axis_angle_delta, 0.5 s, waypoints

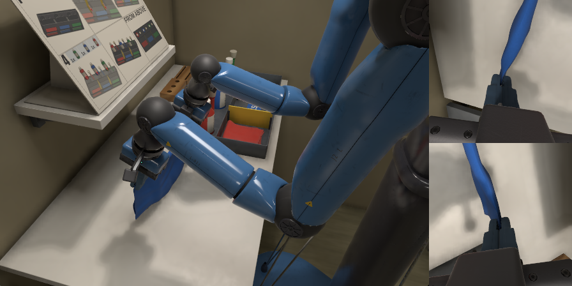R 475 -122 154, 32 -5 -95, 94 -14 32, 5. L 510 109 153, 32 -5 -95, -94 15 -32, 3. Base. Camera 211 593 704, 18 -77 -62, -97 -25 3

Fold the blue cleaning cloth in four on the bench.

right position: 0.2 0.0 0.0; rotation: -0.29 -0.80 -0.52 0.2; gripper: 0.5
left position: 0.3 0.0 0.1; rotation: -0.35 -0.85 -0.38 0.2; gripper: 0.5
base: 0.0 0.0 0.0
